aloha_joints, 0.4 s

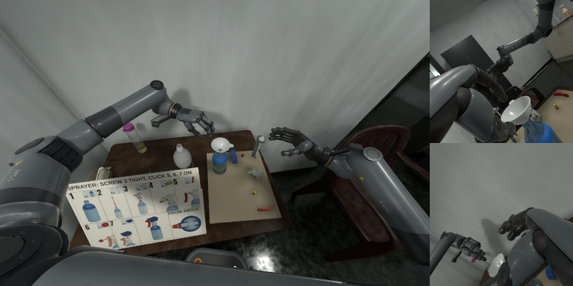R joints -6 52 4 114 132 -49 18, 489 -187 300, -17 98 0, 98 17 -3, 85, tips 17 -4 123, 28 97 125, 6 97 124, -17 97 121. L joints 51 56 -45 84 142 -73 -80, 548 92 252, -12 -55 -83, 17 81 -56, 35, tips 17 -21 124, 26 -73 125, 6 -73 125, -13 -40 67. Torso joints 698. Base. Head 6 49. Camera 128 8 680, 66 7 -75, 10 -100 0
[0.891, 0.975, -0.788, 1.463, 2.478, -1.266, -1.389, 0.37, 0.017, -0.021, 0.124, 0.026, -0.073, 0.125, 0.006, -0.073, 0.125, -0.013, -0.040, 0.067, -0.108, 0.907, 0.067, 1.997, 2.304, -0.857, 0.313, 0.88, 0.017, -0.004, 0.123, 0.028, 0.097, 0.125, 0.006, 0.097, 0.124, -0.017, 0.097, 0.121, 0.698, 0.000, 0.000, 0.000, 0.100, 0.849]

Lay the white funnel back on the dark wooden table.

[0.879, 0.957, -0.777, 1.459, 2.467, -1.286, -1.457, 0.37, 0.017, -0.021, 0.124, 0.026, -0.073, 0.125, 0.006, -0.073, 0.125, -0.013, -0.040, 0.068, -0.108, 0.907, 0.066, 1.996, 2.304, -0.857, 0.313, 0.89, 0.017, -0.004, 0.123, 0.028, 0.097, 0.125, 0.006, 0.098, 0.124, -0.018, 0.097, 0.121, 0.698, 0.000, 0.000, 0.000, 0.101, 0.848]
